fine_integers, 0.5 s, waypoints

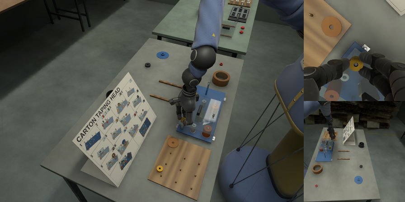R 655 104 101, 0 0 -100, 29 -96 0, 16, tips 0 -20 176, 15 18 178, -15 20 178. Base. Camera 760 756 903, 5 -69 -73, -100 -8 0
65466,10417,10085,31076,4582,23,1587,0,-1963,17632,1517,1796,17753,-1517,1951,17780,0,0,0

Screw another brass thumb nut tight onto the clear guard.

65748,10385,10043,29587,-10617,1,87,0,-697,17132,1517,1001,17441,-1517,948,17389,5,-2,3
